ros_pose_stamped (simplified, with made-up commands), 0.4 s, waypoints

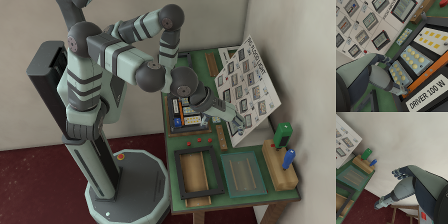R 496 -265 1223, 0 0 -100, 100 0 0, 81, tips 13 -10 103, 18 89 104, 3 90 105, -11 90 102. L 380 186 821, -3 4 -100, -98 -18 2, 77, tips 12 6 104, 20 -83 105, 6 -83 106, -8 -34 54. Base. Camera 450 -748 1869, -12 63 -77, 99 10 -8
right_pose: {position: {x: 0.4964, y: -0.2646, z: 1.2229}, orientation: {x: -0.707, y: -0.707, z: 0.001, w: 0.001}}
right_gripper: {position: 0.0806}
right_thumb: {thumb_x: 0.0125, thumb_y: -0.0104, thumb_z: 0.1033}
right_index: {index_x: 0.0178, index_y: 0.0890, index_z: 0.1043}
right_middle: {middle_x: 0.0033, middle_y: 0.0896, middle_z: 0.1053}
right_ring: {ring_x: -0.0105, ring_y: 0.0899, ring_z: 0.1022}
left_pose: {position: {x: 0.3801, y: 0.1865, z: 0.8210}, orientation: {x: -0.768, y: 0.640, z: 0.023, w: 0.004}}
left_gripper: {position: 0.0767}
left_thumb: {thumb_x: 0.0121, thumb_y: 0.0059, thumb_z: 0.1039}
left_index: {index_x: 0.0199, index_y: -0.0834, index_z: 0.1052}
left_middle: {middle_x: 0.0055, middle_y: -0.0833, middle_z: 0.1058}
left_ring: {ring_x: -0.0083, ring_y: -0.0338, ring_z: 0.0543}
base: {forward: 0.0000, left: 0.0000, turn_left: 0.000}

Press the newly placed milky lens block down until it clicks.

right_pose: {position: {x: 0.4965, y: -0.2645, z: 1.2229}, orientation: {x: -0.707, y: -0.707, z: 0.001, w: 0.000}}
left_pose: {position: {x: 0.3800, y: 0.1863, z: 0.8253}, orientation: {x: -0.768, y: 0.640, z: 0.023, w: 0.004}}
left_gripper: {position: 0.0757}
left_thumb: {thumb_x: 0.0121, thumb_y: 0.0049, thumb_z: 0.1039}
left_index: {index_x: 0.0198, index_y: -0.0827, index_z: 0.1052}
left_middle: {middle_x: 0.0055, middle_y: -0.0830, middle_z: 0.1057}
left_ring: {ring_x: -0.0082, ring_y: -0.0340, ring_z: 0.0556}
base: {forward: 0.0001, left: 0.0000, turn_left: 0.000}
